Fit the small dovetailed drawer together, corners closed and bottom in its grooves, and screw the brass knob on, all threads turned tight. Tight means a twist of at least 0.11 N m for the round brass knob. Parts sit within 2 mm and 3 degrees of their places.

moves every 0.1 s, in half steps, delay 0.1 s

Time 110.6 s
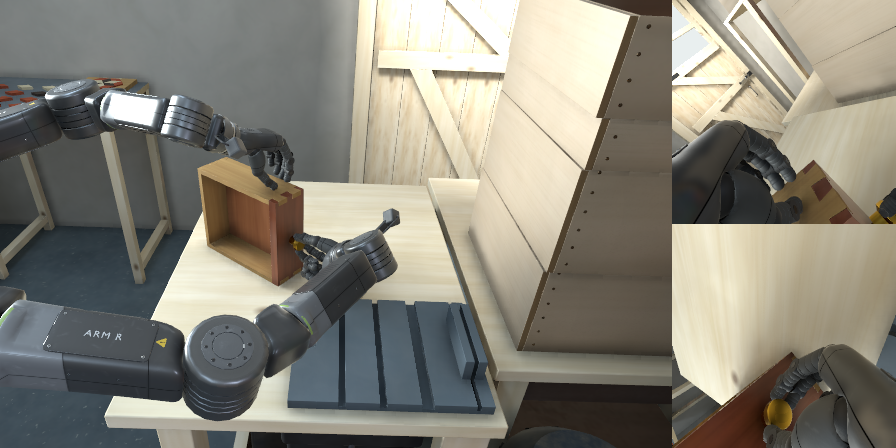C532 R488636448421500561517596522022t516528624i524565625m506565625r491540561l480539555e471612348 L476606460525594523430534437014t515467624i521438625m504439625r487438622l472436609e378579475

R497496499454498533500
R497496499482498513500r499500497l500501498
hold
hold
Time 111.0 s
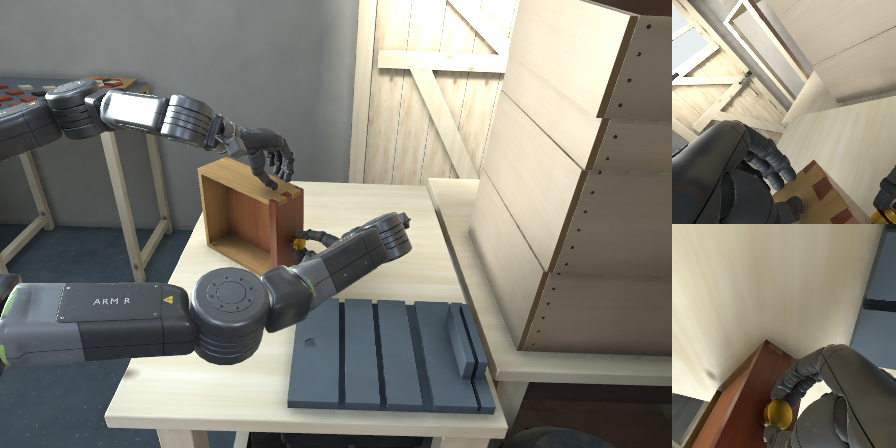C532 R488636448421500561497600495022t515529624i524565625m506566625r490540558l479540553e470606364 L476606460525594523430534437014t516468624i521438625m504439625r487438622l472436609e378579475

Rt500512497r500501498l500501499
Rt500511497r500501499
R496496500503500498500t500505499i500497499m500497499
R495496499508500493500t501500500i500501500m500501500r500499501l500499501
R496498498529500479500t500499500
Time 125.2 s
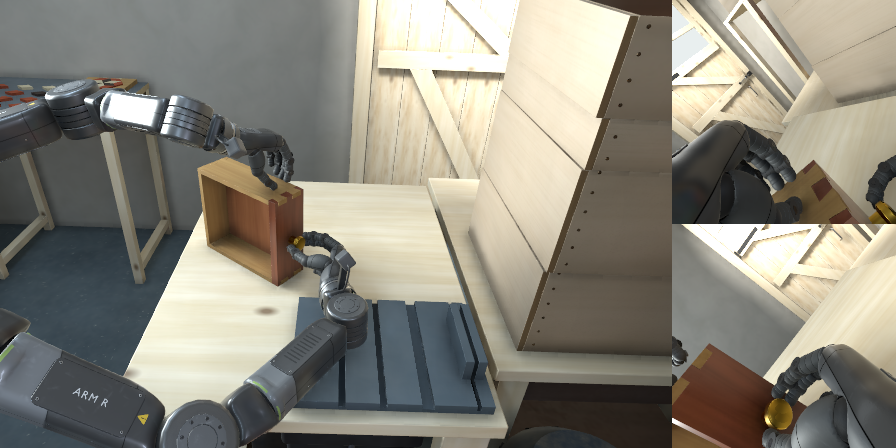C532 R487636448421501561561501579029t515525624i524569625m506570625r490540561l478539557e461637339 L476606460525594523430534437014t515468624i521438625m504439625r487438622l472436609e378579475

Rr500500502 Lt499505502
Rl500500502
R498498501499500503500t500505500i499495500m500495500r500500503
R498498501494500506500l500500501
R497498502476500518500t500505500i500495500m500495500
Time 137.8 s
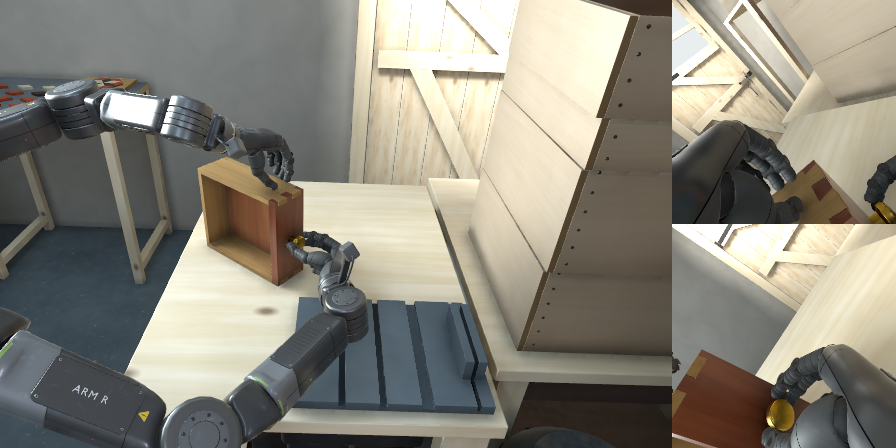C532 R487635448421500561561508579029t516525624i525569626m506569626r490541558l478540553e461636339 L476606460525594523430534437014t515467624i521438625m504439625r487438622l472436609e378579475

Ri499501500r500498503l500500502
Rr500499506l501498503
R497498502498500501500t499502500i499496499m500497499r500500506l500499505
R497498502495500503500t499504500i500493499m500494499
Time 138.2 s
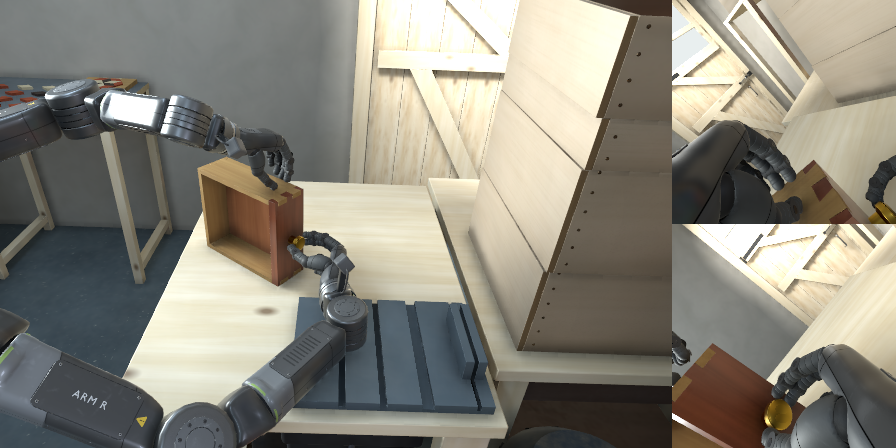C532 R488636447421500561561499579029t516525624i524569626m506569626r491539561l478539555e460639340 L476606460525594523430534437014t515467624i521438625m504439625r487438622l472436609e378579475

R497498502487500510500t499504500i500494500 Lt499505502
R497498502461498529500t500501500i500501500m500501500
R496496500433498552500t501505499i499499499m500498499e543418478
R496496500413500566500t501510497i499496498m500495498r500500497l501501498
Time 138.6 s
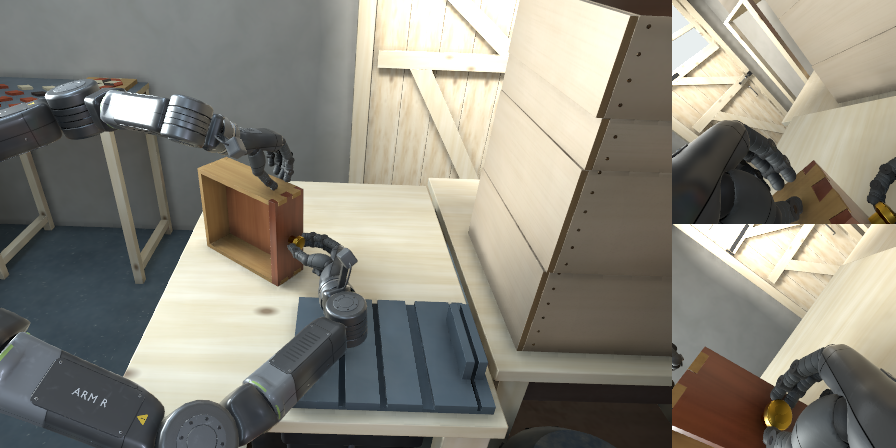C532 R487636448421500561560514579024t515527625i524566626m506567626r490540566l478539559e462636339 L476606460525594523430534437014t515467625i521438625m504439625r487438622l472436609e378579475

R497498499408500569500t502511497i499494499m500493498 Lt500506501
R498498501406500570500i499493499l501501497
R498498501408500569500r500500497
R498498501413500566500i499493498l500500498
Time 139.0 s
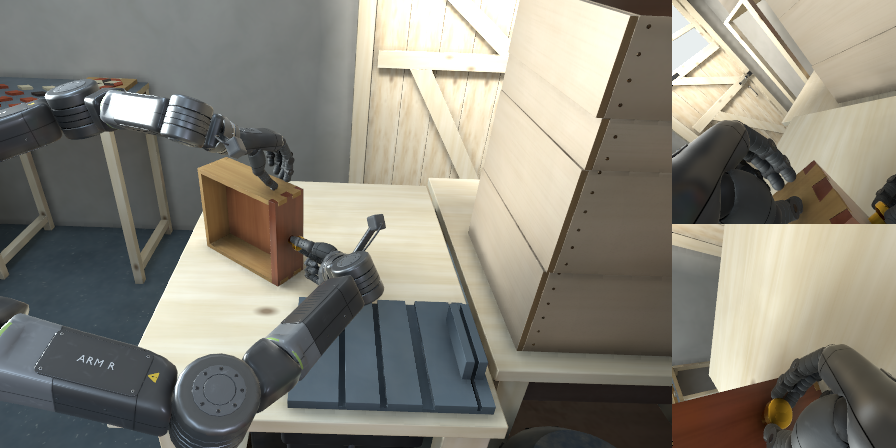C532 R487636448421500561537578550023t516529624i524566625m506567625r491540563l479540557e470617342 L476606460525594523430534437014t515467625i521438625m504439625r487438622l472436609e378579475

R498498501422500561500t500511497r499500497l500500498 Lt499506500
R497496499437500547500t500512497m500494498r499500497l500500498
R497496499466500526500l500501498
Rr500501497l500501498
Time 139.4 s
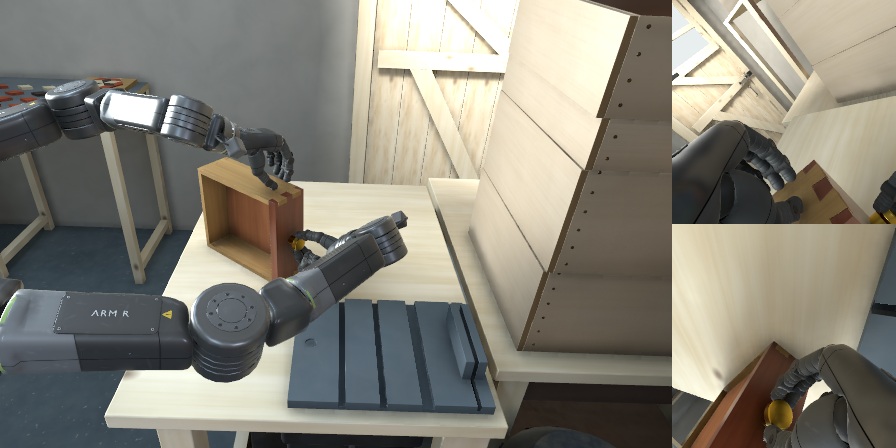C532 R488636448421500561499600499022t515528624i524565625m506566625r490540560l479540554e470608361 L476606460525594523430534437014t516468624i521438625m504439625r487438622l472436609e378579475

R496496498500498500500l500501498
hold
hold
R496496500505500497500t501509498i499495499m499494498r500501499
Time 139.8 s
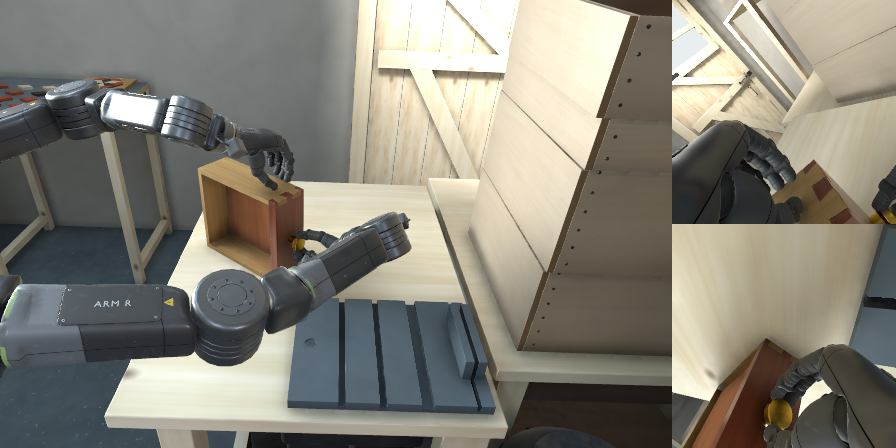C532 R488636448421500561496600494022t515529624i524566625m507566625r490541557l478541552e470607364 L476606460525594523430534437014t515468624i521438625m504439625r487438622l472436609e378579475

R496496500515500489500t500504499i500498499m500498499e506502474
R497498499540500468500t500499500i500501500m500501500r500500501 Lt498505502
R497498499567500448500i500501500r500499501
R496498498585500435500t500498500i500502500m500502500 Lt499505502
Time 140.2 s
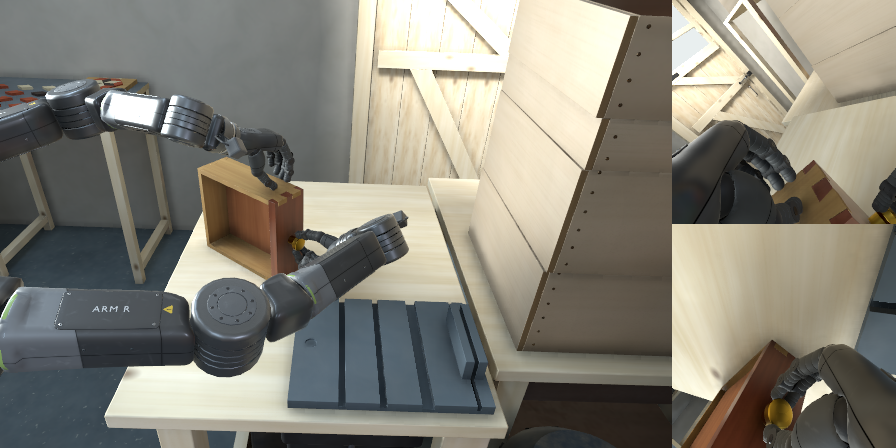C532 R488635448421500561505600506024t516528624i524567625m506567625r490542557l478541552e471608358 L476606460525594523430534437015t515468624i521438625m504439625r487438622l472436609e378579475

R497498499591500430500e487562404
R498498501593502429500
R498498501591502430500
R498498501591502430500
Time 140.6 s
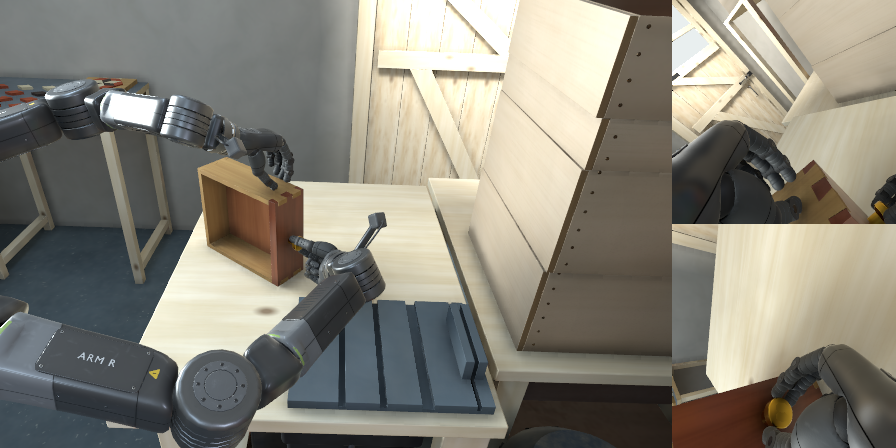C532 R487635448420500560545567560028t516526624i524569625m506569625r490541557l478541552e469620339 L476606460525594523430534437013t515467625i521438625m504439625r487438622l472436609e378579475

R498500501589502433500
R500502500560502456500 Lt499507501
R499502498528502480500t500499500r500500502l500499501
hold
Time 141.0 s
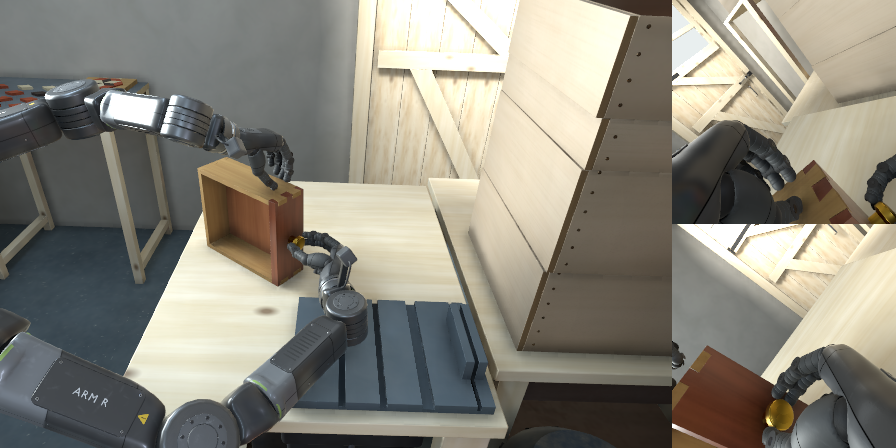C532 R487636448421500561561503579028t516526624i524569625m506569625r490541557l478541552e461638340 L476606460526594523430534437014t515467625i521438625m504439625r487438622l472436609e378579475

Rl500500502
Rr500500502l500500502
R497498502499500503500t499504500i500496500m500495500r500499507l501498507e503492498
R497498502494500506500l501498506e506488494
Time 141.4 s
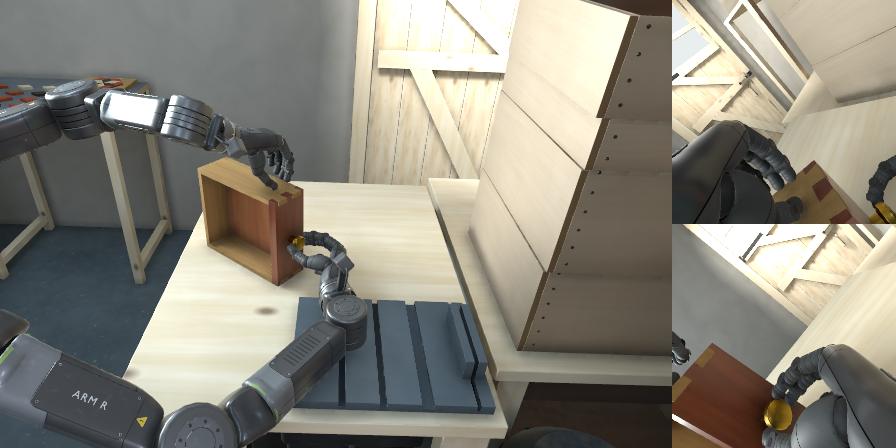C532 R487636448421500561561500579028t516526624i524568625m506569625r490541560l478541554e460639340 L476606460525594523430534437014t515468624i521438625m504439625r487438622l472436609e378579475

R498496501476500518500i500495500m500495500
R497496502445498541500t500501500i499500500m500498499
R496496500422498561500t501507498i499498499m500496498r500501499l500501499
R496498500411500569500t502512497i499496498m500494497r500500497l501500497
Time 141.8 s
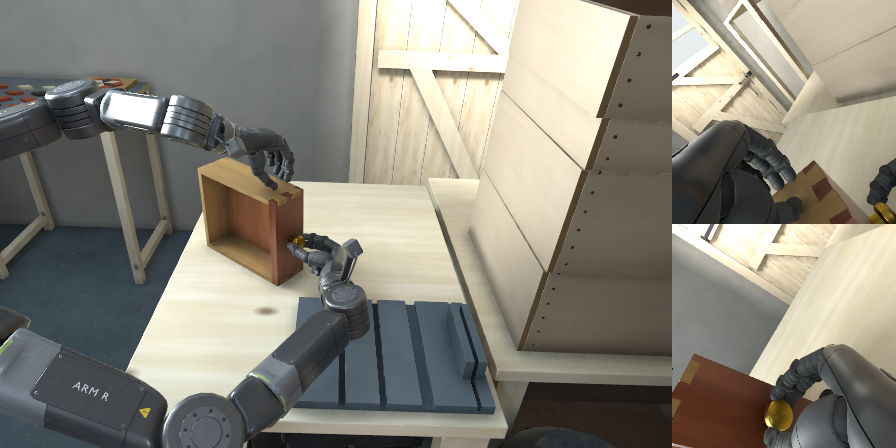C532 R487635448420500561558530576024t514527624i524566625m506567626r490540566l479539560e463633338 L476606460525594523430534437014t515468624i521438625m504439625r487438622l472436609e378579475

R497498499407500571500i499494498m499493497l501500497
R498498501406500570500t501508498i499495499m499493498r500500497l501500497e526420566 Lt499506501
R498498501410500568500r500500497l501500497
R498498501416500562500m500495498r500500497
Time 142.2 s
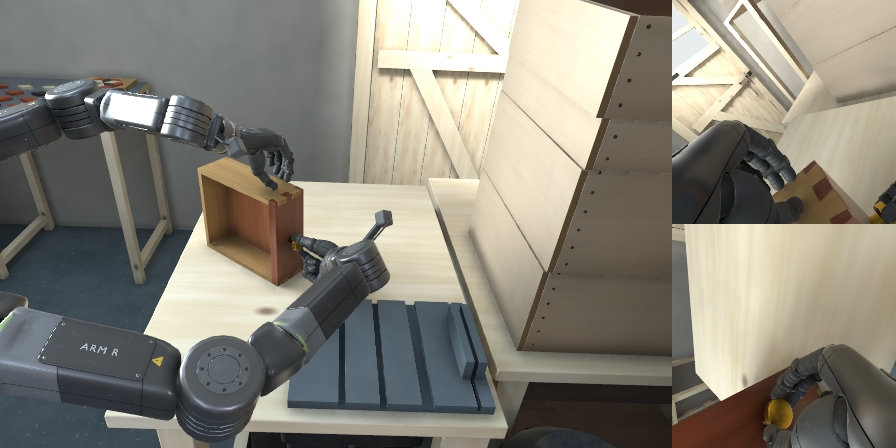C532 R487636448421499561527589536022t515529624i524566625m506566625r490540562l479539556e470616344 L476606460525594523430534437014t515468624i521438625m504439625r487438622l472436609e378579475

R497498499428500555500t501509498m500495498r500500497l500500498
R497496499452500537500
R497496499479498516500t501509498r500501497l500501498
R496496498
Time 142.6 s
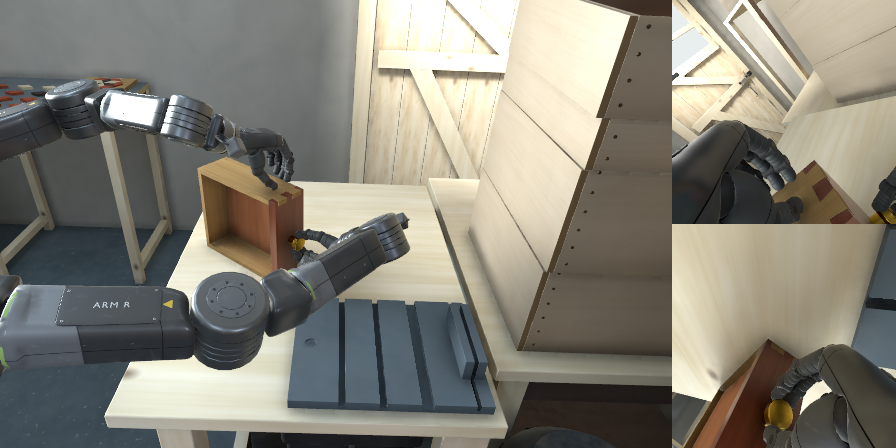C532 R488636448421500562496600495022t515528624i524565625m506566625r491540559l479539554e470607363 L476606460526594523430534437014t515468624i521438625m504439625r487438622l472436609e378579475

Rt500508498
Rt500509498r499501499l500501499
R497496499503500498500t500505499i500497499m500497499
R497496499506500494500t500501500i500499500m500499500r500500501l500500501
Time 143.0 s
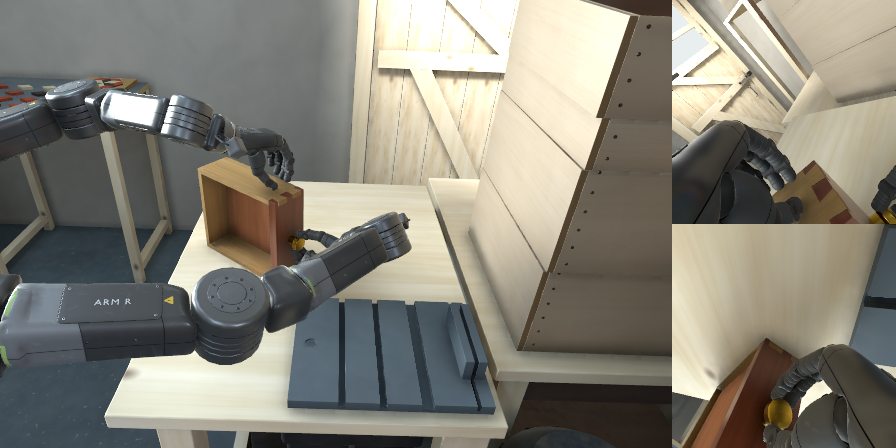C532 R488636448421500561496600494022t516529624i524566625m506566625r490541557l479541552e469607365 L476606460525594523430534437014t515468624i521438625m504439625r487438622l472436609e378579475

R497498499524500482500t500499500i500501500m500501500r501499501l500499501e507510455
R496498500552500459500t500498500i500501500m500502500
R496498498577500440500t500498500i500502500
R496498498588500432500e493554391
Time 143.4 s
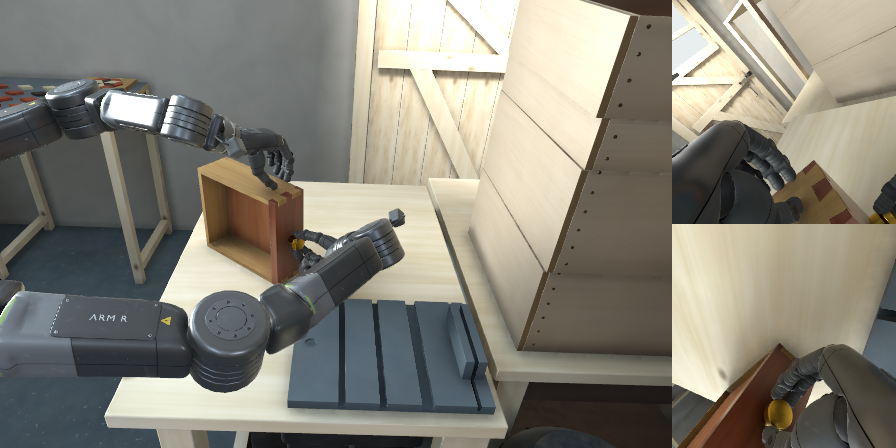C532 R487636448420500561514597518026t516526624i524567625m506568625r491540558l479540553e471609356 L476606460525594523430534437014t515468624i521438625m504439625r487438622l472436609e378579475

R497498499592502431500
R497496502592502431500
R498498501593502429500
R498498501593502429500
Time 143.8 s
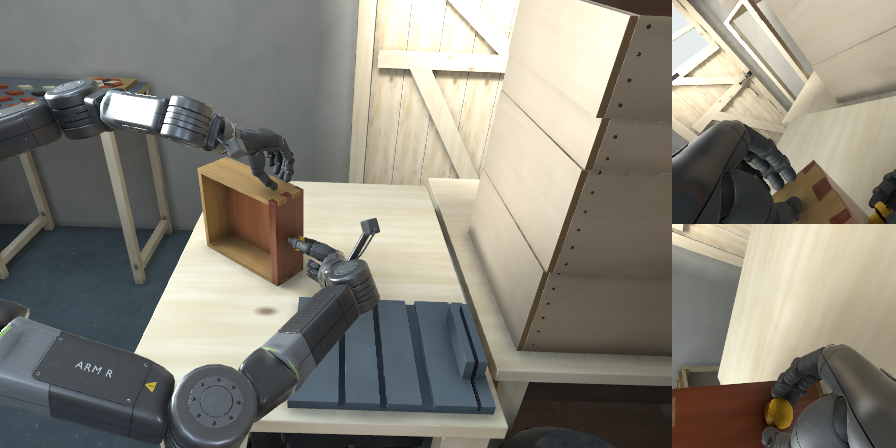C532 R487635448420500560551553568028t516526624i524569625m506569626r491540558l479540553e468622338 L476606460526594523430534437014t515467624i521438625m504439625r487438622l472436609e378579475

R500500500578502439500e457586518
R499502498546502464500
R497498499518502487500r499500502l500500502
Rt499499500l500499504
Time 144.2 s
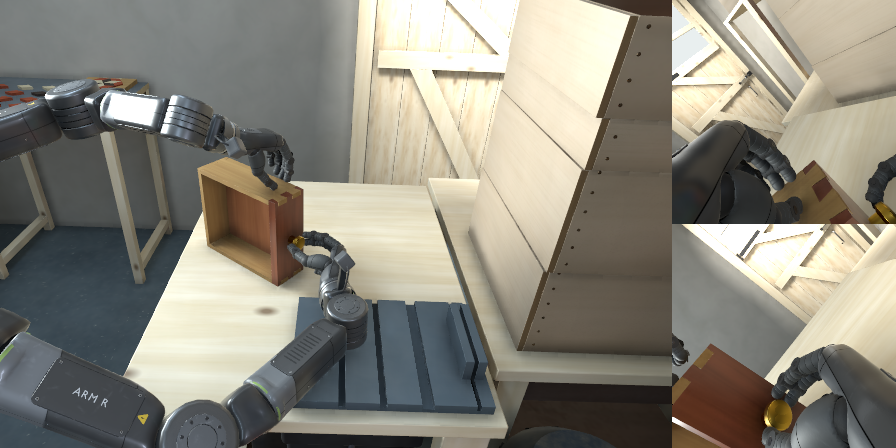C532 R487636448421500561561500579028t516526624i524569625m506569626r491540558l479540553e461637339 L476606460525594523430534437014t515468624i521438625m504439625r487438622l472436609e378579475

R498498501r499501504
R498498501r500500504l501499503
Rt500501500i499498500m500498500r500500505l501500504
R497498502495500503500t500505500i500495500m500495500
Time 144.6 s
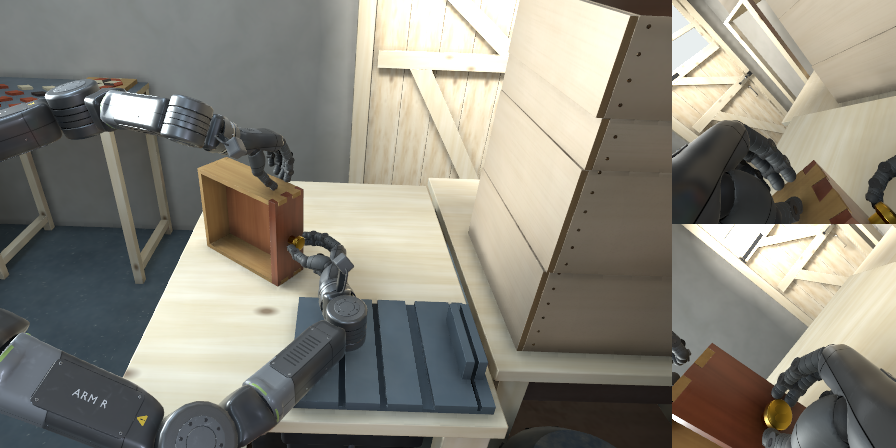C532 R487636448421500561561500579029t515525624i524569625m506569626r490540563l479539557e460638340 L476606460525594523430534437014t515468624i521438625m504439625r487438622l472436609e378579475

R498498501489500509500i500495500m500495500 Lt499505501
R498496501465498527500t500501500i500494500m500497500
R496496500434498549500t501504499i499498499m500498499
R496496500415498565500t502510498i499496499m500495498r500500498l500500498
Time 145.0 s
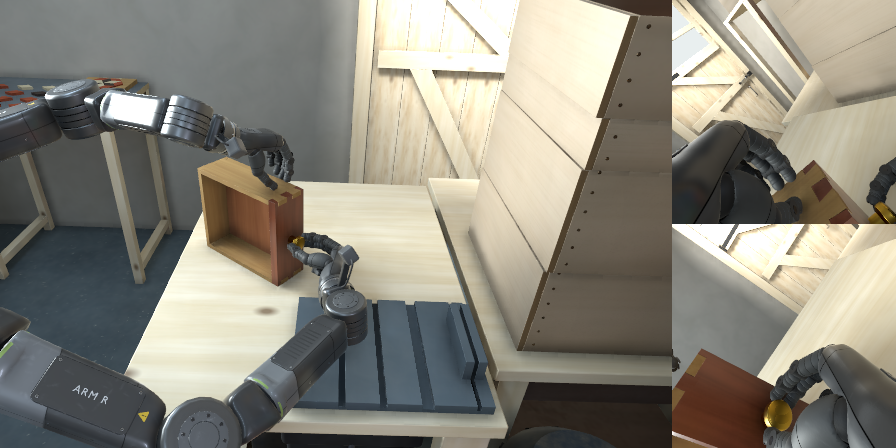C532 R487635448421500561559520578024t514527625i524564626m506566626r490540566l479539560e462635338 L476606460525594523430534437014t515467624i521438625m504439625r487438622l472436609e378579475

R496498500409500570500t502515496i499494498m500492497r500500497l500500497e540402518
R497498502407500571500l501500497
R498498501406500570500r500500497l501500497
R497498502413500566500i498492498m500491497r500500497
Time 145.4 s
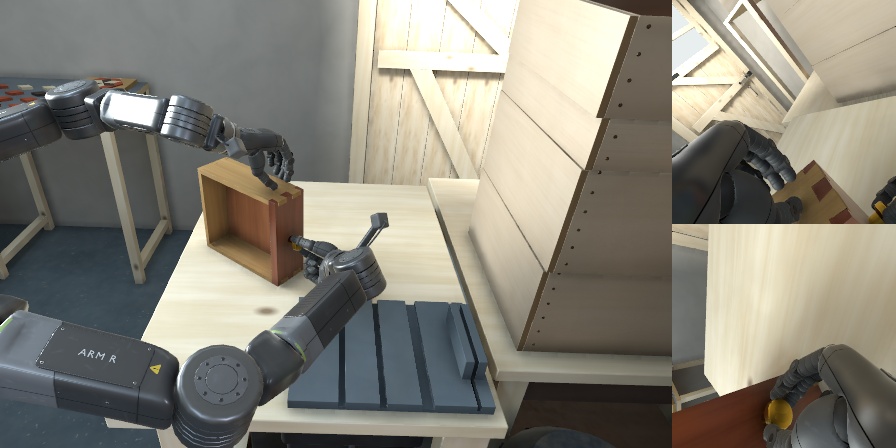C532 R487635448421499561533583544022t516529624i524565626m506566626r490540563l479539557e470617341 L476606460525594523430534437014t515467624i521438625m504439625r487438622l472436609e378579475

R496498500421500559500i498493498m500492497l500500498
R497496499435500548500r500500497l500500498
R496496500463498528500
Rr500501497l500501498
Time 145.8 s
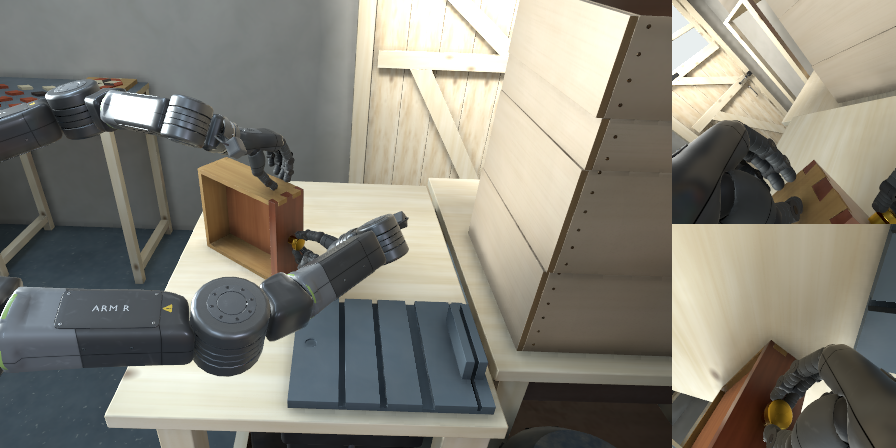C532 R488636448421500562498600497022t515529624i524565626m507566626r490540559l479539554e470607361 L476606460525594523430534437014t515468624i521438625m504439625r487438622l472436609e378579475

hold
hold
R496496500504500495500t500511497i499494498m499493497l500501499
R496496500515500489500t500504499i500497499m500497499
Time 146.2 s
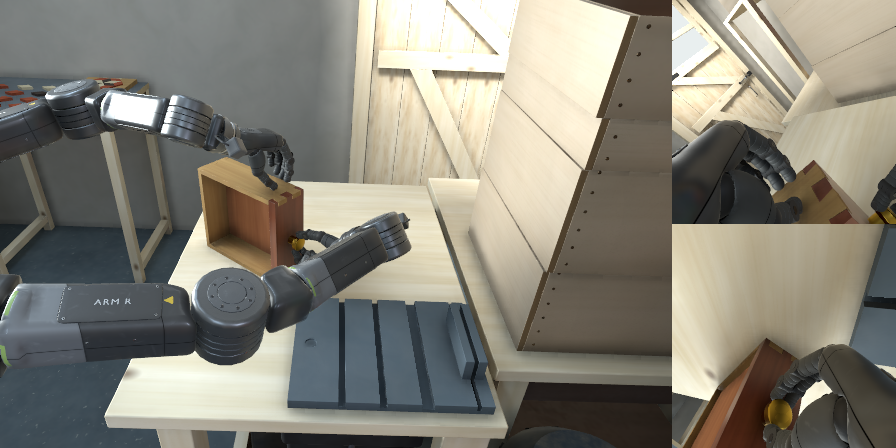C532 R488636448421500561496600494022t516529624i524565626m507566626r490541557l479540552e470607364 L476606460525594523430534437014t515468624i521438625m504439625r487438622l472436609e378579475

R497498499542500469500t500499500i500501500m501500500l500500501e510516428
R497498499569500447500m501501500r500500501l500499501
R496498498584500434500t500498500i500502500m500502500
R496496498589500431500t499498500i500502500m500503500
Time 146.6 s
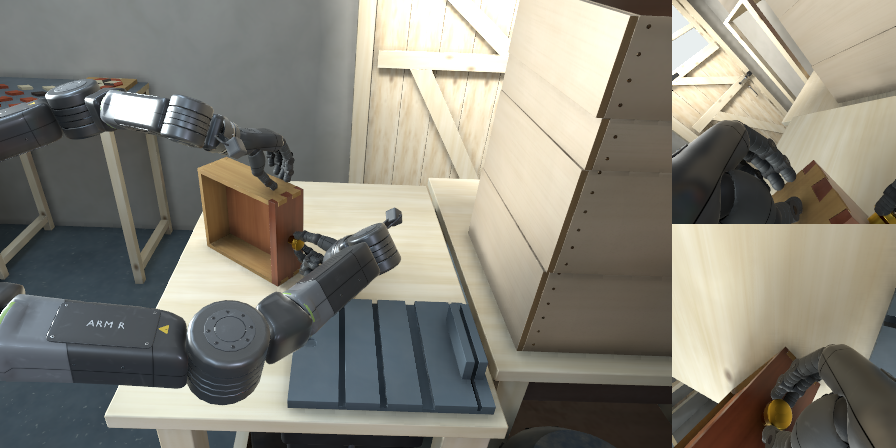C532 R487636448421500561521594527025t516527624i524567626m507567626r491541558l478540553e471610352 L476606460525594523430534437014t515467624i521438625m504439625r487438622l472436609e378579475

R497496499591502430500i500502500
R498498501593502429500e469586453
R498498501593502429500
R500500500589502433500 Lt500505502
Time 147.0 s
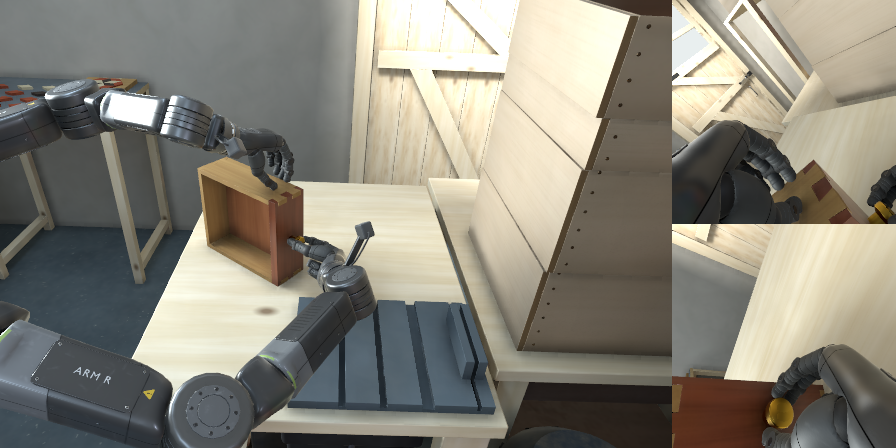C532 R487635448420501560555542572029t515525624i524569626m507570626r491541558l478540553e467624337 L476606460525594523430534437014t515467624i521438625m504439625r487438622l472436609e378579475

R500502500561502454500
Rr500500501l501500501
Rr500498503
R497500499501500502500t500499500m500499500r500498503l500500502 Lt499506501
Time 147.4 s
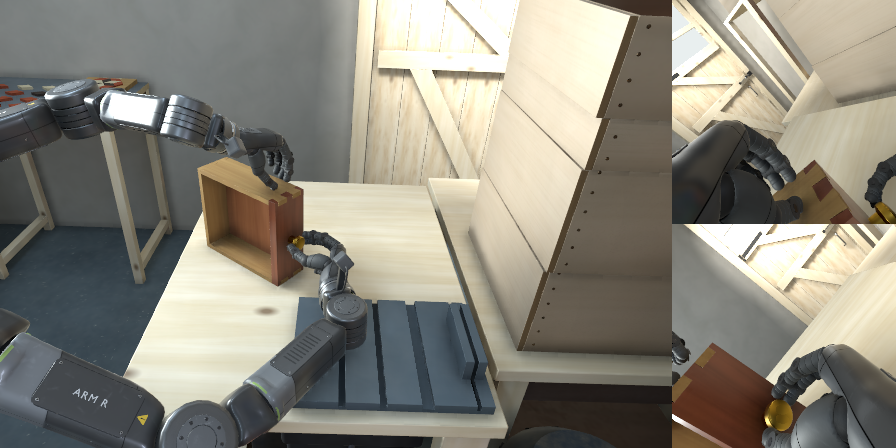C532 R487635448421501561561500579029t515525624i524569626m507570626r491541559l479540553e461638340 L476606460525594523430534437014t515467625i521438625m504439625r487438622l472436609e378579475

Rr500500505l500500504
R498498501
R498496501498500501500t500505500i500494499m499494499r499501504l500499504
R498496501493500504500t500505500 Lt499506500
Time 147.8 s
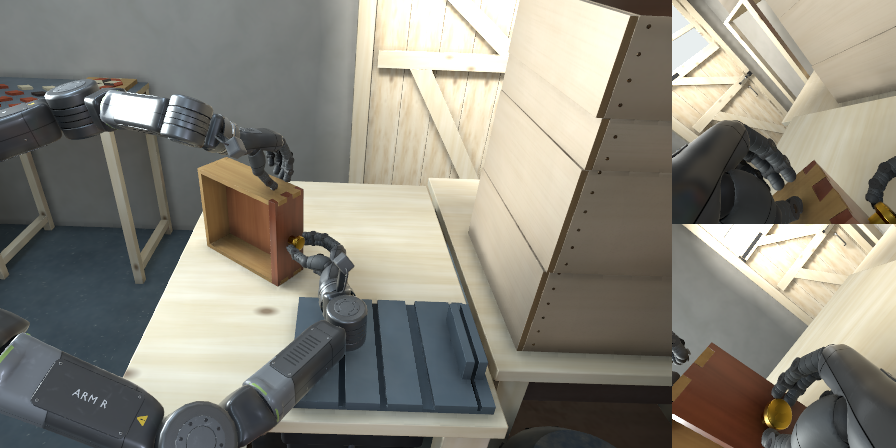C532 R487636448421500561561500579030t515525624i524569626m507569626r491540564l479540557e460638340 L476606460525594523430534437014t515467625i521438625m504439625r487438622l472436609e378579475

R498498501476500518500i500494500m500494500e516468484
R497498502446500542500t500502499i499500500m500498499
R496496500422498561500t501508498i499498499m500497498r500500499l501501499 Lt499506501
R496496500410500568500t501513496i499496498m500494497r500500497l501501497
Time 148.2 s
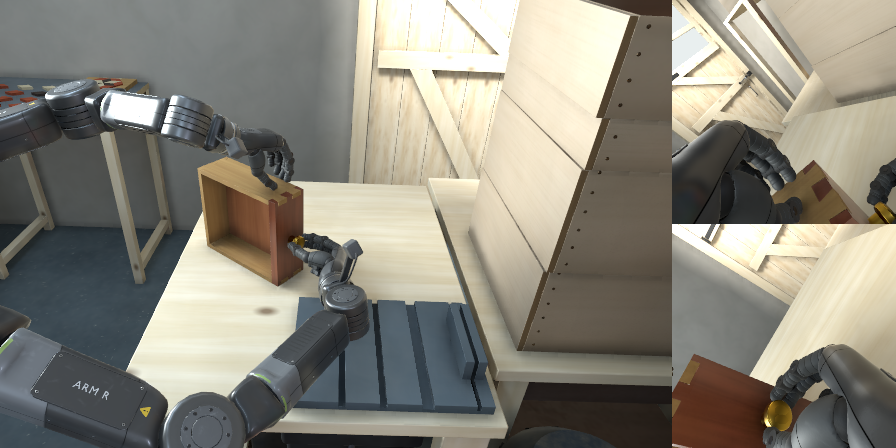C532 R487636448421500561558531576024t515527624i524565626m506566626r490540566l478539559e464632337 L476606460525594523430534437015t515468624i521438625m504439625r487438622l472436609e378579475

R496498500408500569500t502514496i499494498m500492497
R498498501407500571500t501512497i499493498r500500497l501500497e526420566
R498498501411500569500r500500497
R498498501417500564500l500500498 Lt499505502
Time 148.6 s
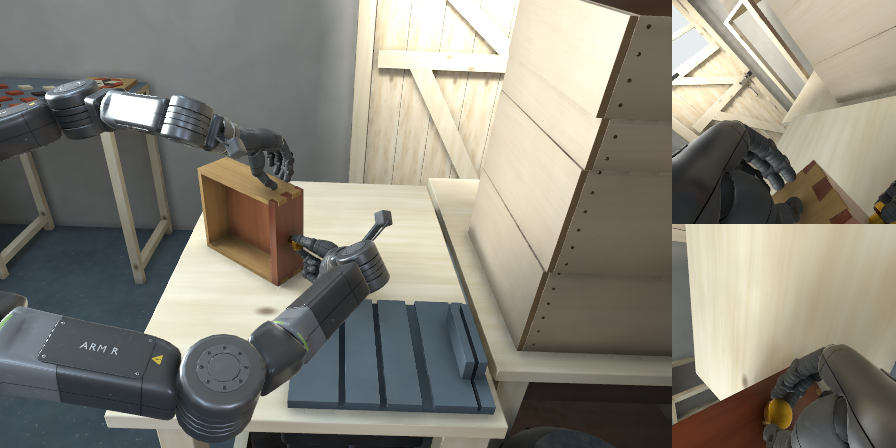C532 R487636448421499561527589537022t516529624i524565625m507566625r490540562l479540556e470615343 L476606460525594523430534437014t515468624i521438625m504439625r487438622l472436609e378579475

R497498499426500556500r500500497l500500498
R496496500452498537500
R496496500478498515500t501513497r500501497l500501498
hold
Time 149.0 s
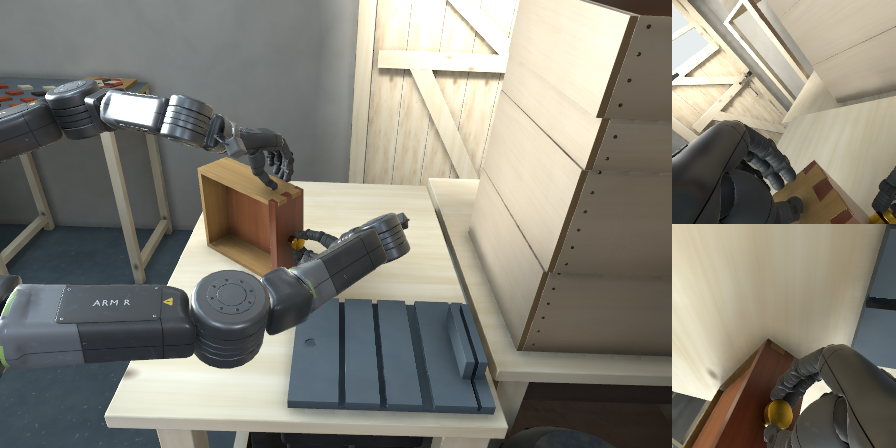C532 R487636448421500561496600495022t515529624i524565625m507566625r490540559l479540554e470606363 L476606460526594523430534437014t515468625i521438625m504439625r487438622l472436609e378579475

hold
Rr500501499l500501499
R496496500503500498500t501507498i499496499m500496498
R495496499507500496500t500501500i500499500m500499500r500500501l500500501
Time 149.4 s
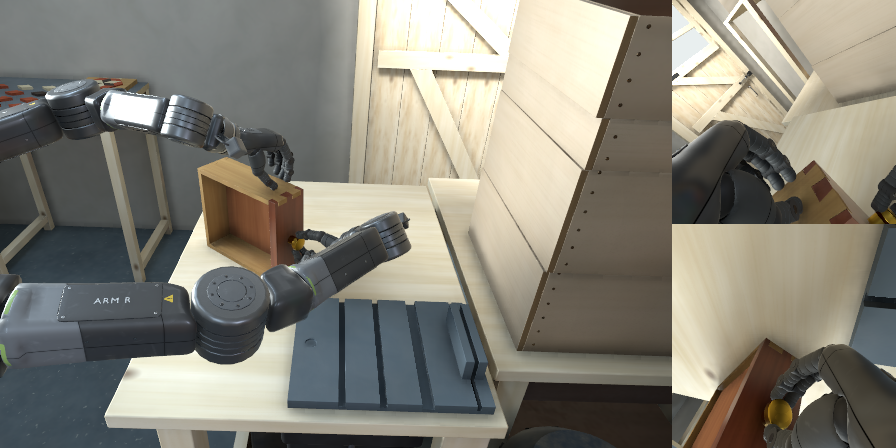C532 R487636448421500561496600494022t515529624i524565625m507566625r490541557l478541552e470606364 L476606460525594523430534437014t515467625i521438625m504439625r487438622l472436609e378579475

R497498499524500482500t500499500i500501500m500501500r500499501l500499501
R497498499552500459500t499498500i500501500m500501500e511522413
R496498500577500440500t499498500i500502500m500502500
R495498499588500432500
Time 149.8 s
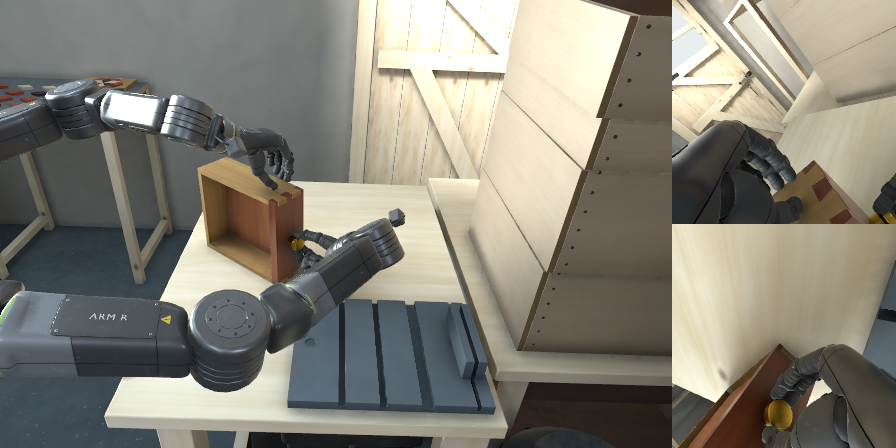C532 R487636448421500561514597518026t516527624i524567625m507568625r490540558l478540553e471608355 L476606460525594523430534437014t515467625i521438625m504439625r487438622l472436609e378579475

R497498499591500430500
R499496498591502430500 Lt500506501
R500498500593502429500e466588464
R498498501592502431500
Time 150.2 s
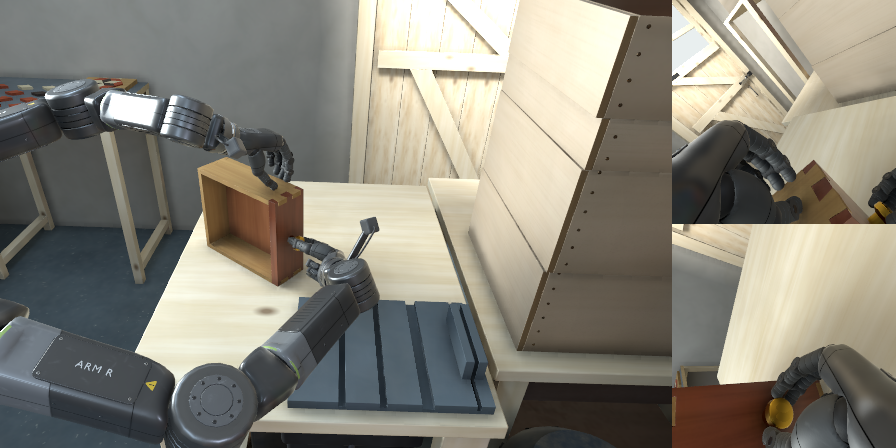C532 R487635448420500560551553568028t515526624i524569625m507570626r490540558l478540553e468621338 L476606460525594523430534437014t515467624i521438625m504439625r487438622l472436609e378579475

R500500500579502441500i500499500
R499502498546502464500
Rt500499500 Lt499506501
Rr500500501l501500501 Lt499506501
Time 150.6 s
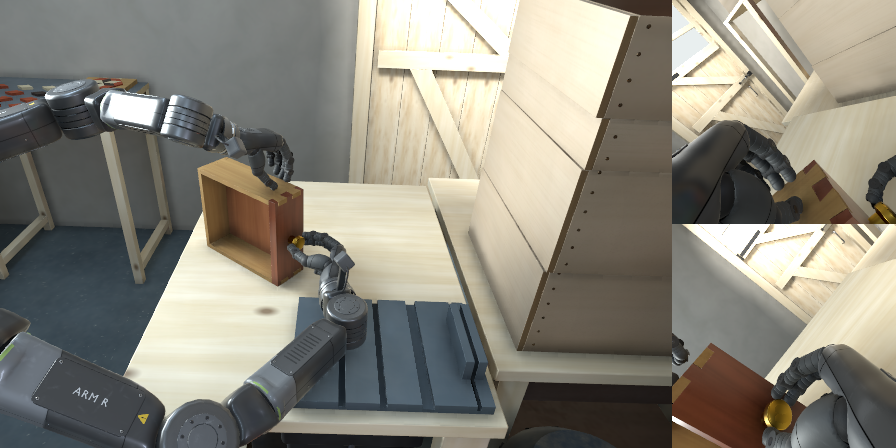C532 R487636448421501561561500579028t515526624i524568625m507570626r490540558l478540553e461637339 L476606460525594523430534437014t515467624i521438625m504439625r487438622l472436609e378579475

Rt500499500i499501500r500500503l500500503
Rt500501500i499498500m500497500r500500508l501499507
R498498501498500504500t500505500i499495500m500494500
R498498501491500508500i500495500
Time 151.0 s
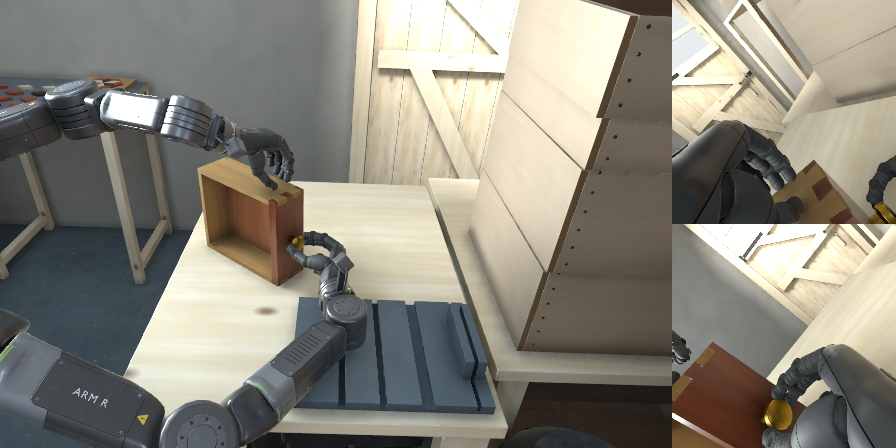C532 R487636448421500561561500579027t515526624i524567625m507568626r490540564l478539558e461637339 L476606460525594523430534437014t515468624i521438625m504439625r487438622l472436609e378579475

R497496502470500524500t500505500i500501500m500499499e514474488
R496496500446500542500t500505499i500498499m499497498
R496496500431500553500t501510497i499495498m499494497r500500497l500500497
R497498502426500556500t502514496i499492498m499491497l501500497
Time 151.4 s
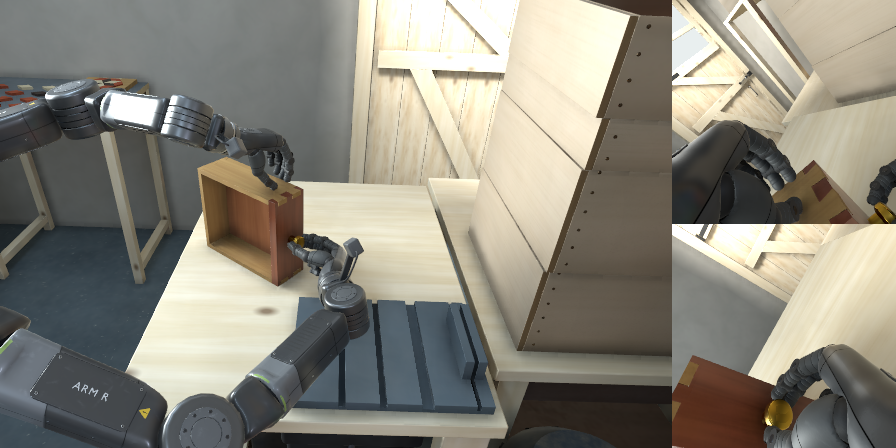C532 R487635448421499561558532575023t514528625i524566625m506567626r490540566l479539560e463632337 L476606460525594523430534437014t515468624i521438625m504439625r487438622l472436609e378579475

R497498502424500557500t502513496r500500497
R498498501426500556500i499492498m500491497r500500497l501501497
R497498499447500540500r500500497
Rr500500497l500500498
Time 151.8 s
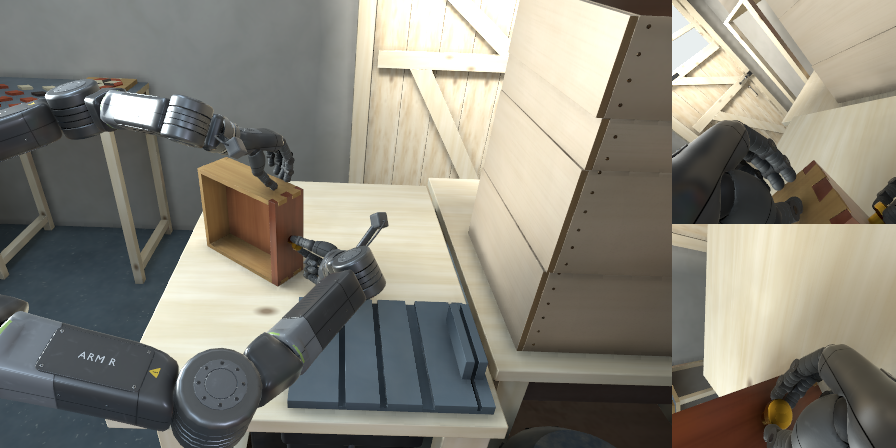C532 R487635448421500561535581546022t515529624i524565625m506566625r490540562l479540556e469618341 L476606460525594523430534437014t515468624i521438625m504439625r487438622l472436609e378579475

Rr500500497l500500498
R497496499500498500500
Rr500501497l500501498
hold
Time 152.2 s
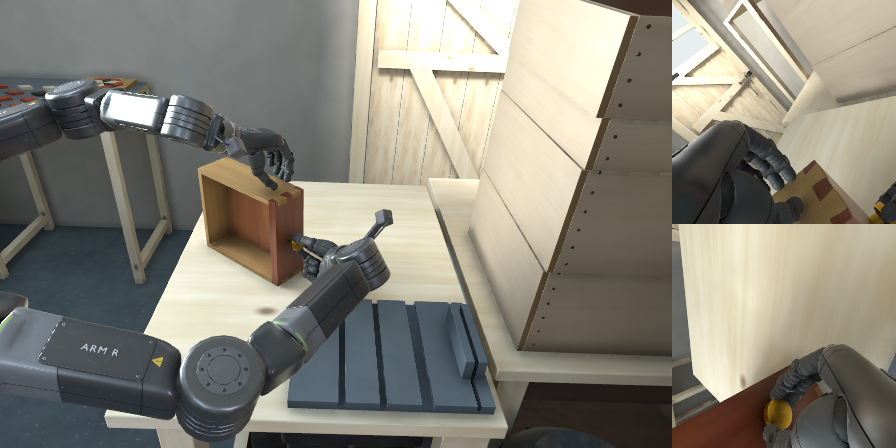C532 R487636448421500561532585541022t516529624i524565625m507566625r490540559l479540553e470616344 L476606460525594523430534437014t515468624i521438625m504439625r487438622l472436609e378579475

R496496500503500498500t500508498i499496499m500495499r500500499l500500499
R496496500506500494500t500501500i500499500m500499500r500499501l500499501 Lt499505501
R496498500519500485500t500499500i500501500m500501500
R496498500543500466500t500498500i500501500m500501500r500500501
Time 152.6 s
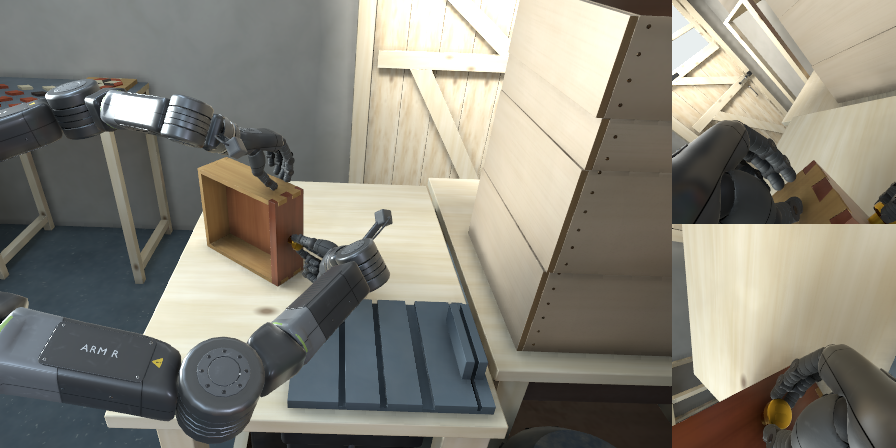C532 R487636448421500561534584543023t516528624i524566625m507567626r491540558l478540553e470616343 L476606460525594523430534437014t515468624i521438625m504439625r487438622l472436609e378579475

R496498500565500452500t499498500i500502500m500502500e482550460
R498496501574500444500
R498496501576500443500
R498498501576502443500
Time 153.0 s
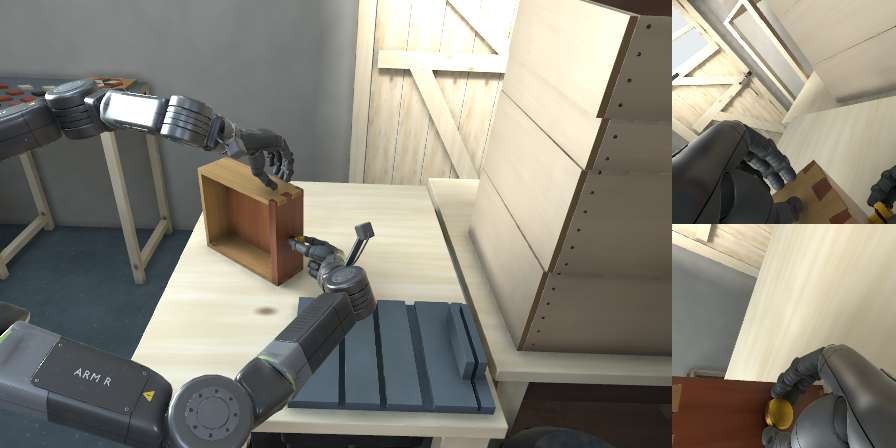C532 R487635448420500560554544572028t516526624i524568626m507569626r491540559l478540553e467625337 L476606460525594523430534437014t515467624i521438625m504439625r487438622l472436609e378579475

R500500500564502450500
R499500498539502471500m500500499
Rt500499500r500500502l500500501
Rl500500502
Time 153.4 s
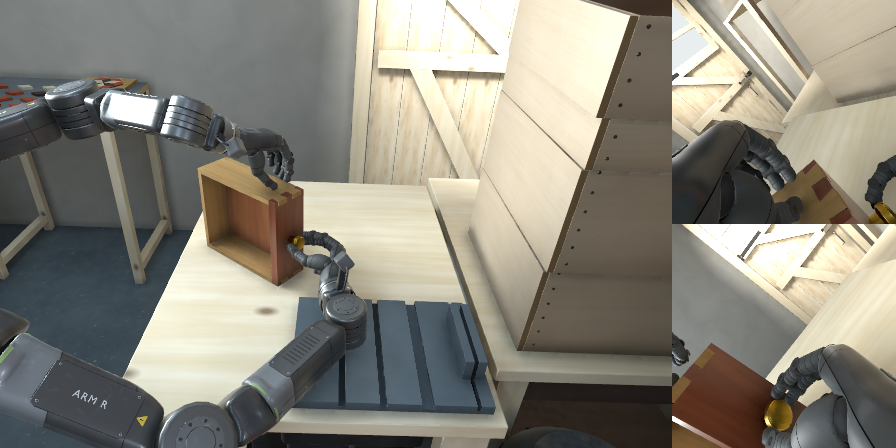C532 R487636448421500561561500579028t516526624i524568626m507569625r491540559l478540553e460639340 L476606460525594523430534437014t515467624i521438625m504439625r487438622l472436609e378579475

Rl501500504
Rt499501500i499498500m500499500r499500506l501499505
R497498502495500503500t500505500i499494500m500496500
R498498501488500507500
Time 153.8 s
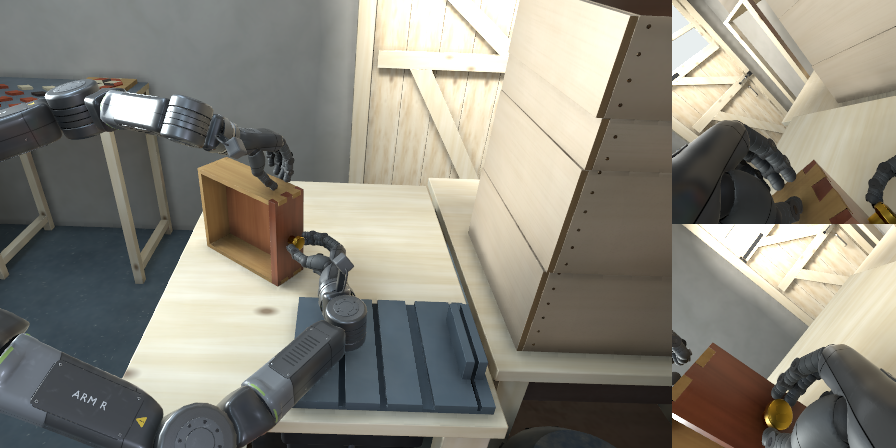C532 R487636448421500561561500579027t515526624i524567626m507569625r490540564l479539558e460639340 L476606460525594523430534437014t515467624i521438625m504439625r487438622l472436609e378579475

R498496501465500524500t500505500i500499500m500496500
R497496502437498547500t500504499i500497499m500499500
R496498500420500562500t501509497i499495498m499497498r500501498l500501498e545406490
R496498500417500564500t502512497i499493498m499495498r500500497l501500497
